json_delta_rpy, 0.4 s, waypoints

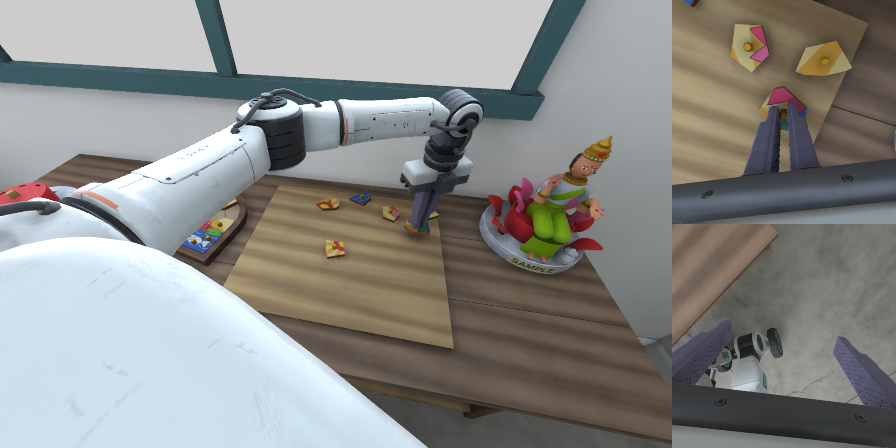R 321 -366 184, 0 0 -100, -42 -91 0, 128. L 589 124 59, 0 0 -100, 79 -62 0, 10. Base. Head 36 47. Camera 135 46 494, 55 40 -73, 58 -81 0

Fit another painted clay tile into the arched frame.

{"right": {"position": {"x": -0.1, "y": 0.2, "z": 0.2}}, "left": {"position": {"x": -74.0, "y": 132.0, "z": 21.8}, "rotation": {"roll": -0.2, "pitch": 0.5, "yaw": -25.9}, "grip": 0.05}, "head": {"pan": -0.1, "tilt": 0.0}}
